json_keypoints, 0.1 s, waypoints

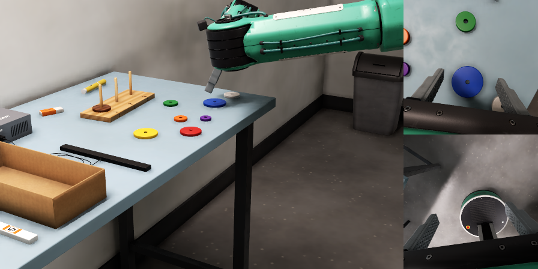R 575 58 316, 0 0 -100, 0 -100 0, 110. L 614 544 61, 16 35 -92, 91 -42 0, 86. Camera -890 985 510, 90 -25 -36, -26 -96 0
{"right": {"points": [575.0, 58.0, 436.2, 574.8, 122.8, 316.0, 574.8, -7.2, 316.3]}, "left": {"points": [594.8, 501.4, 172.0, 662.4, 521.5, 61.4, 566.0, 565.7, 61.3]}}

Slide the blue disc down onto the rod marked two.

{"right": {"points": [575.1, 58.3, 436.1, 575.0, 123.2, 316.0, 575.0, -6.8, 316.1]}, "left": {"points": [594.3, 500.1, 168.6, 661.9, 520.4, 58.0, 565.2, 563.7, 57.6]}}
